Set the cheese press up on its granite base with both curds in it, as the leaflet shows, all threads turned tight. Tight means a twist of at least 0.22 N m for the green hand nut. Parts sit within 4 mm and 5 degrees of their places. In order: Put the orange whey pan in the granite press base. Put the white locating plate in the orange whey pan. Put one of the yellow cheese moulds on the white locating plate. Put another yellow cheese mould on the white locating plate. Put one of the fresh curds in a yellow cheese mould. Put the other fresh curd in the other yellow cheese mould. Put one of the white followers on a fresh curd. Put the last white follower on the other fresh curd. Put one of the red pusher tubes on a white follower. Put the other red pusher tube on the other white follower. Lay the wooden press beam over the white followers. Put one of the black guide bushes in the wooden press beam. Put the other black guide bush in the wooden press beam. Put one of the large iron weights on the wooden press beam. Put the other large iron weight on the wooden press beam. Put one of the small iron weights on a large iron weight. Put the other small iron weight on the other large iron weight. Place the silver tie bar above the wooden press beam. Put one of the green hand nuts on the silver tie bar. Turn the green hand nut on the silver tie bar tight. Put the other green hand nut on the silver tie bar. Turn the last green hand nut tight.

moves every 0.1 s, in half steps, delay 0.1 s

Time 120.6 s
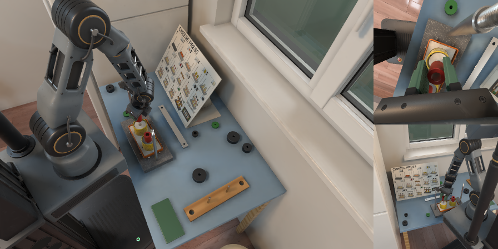C554 R451704405471594517551500586028e441579374

R504522500501500503500
R503524499
R501522498
R498522499
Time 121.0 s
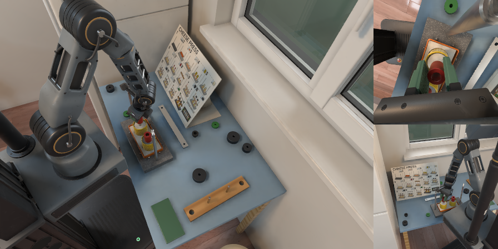C554 R451708405470594518551501586028e444581376

R500522500
R502520501
R500514500
R500508500
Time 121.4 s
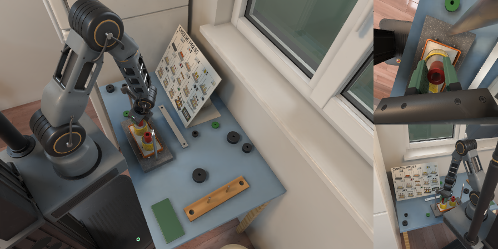C554 R451713405470594518551501586028e448585379

R500502500
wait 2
R500500500500500500540
R500500500500500500540
R500500500500500500540
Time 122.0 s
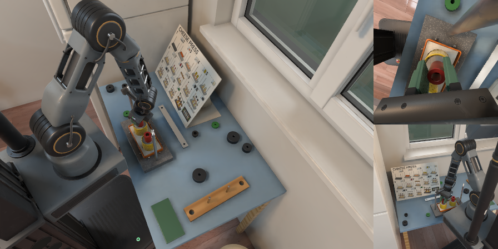C554 R451713405470594518551500586028e448585379

R500500500500500500540
R500500500500500500540
R500500500500500500533
hold
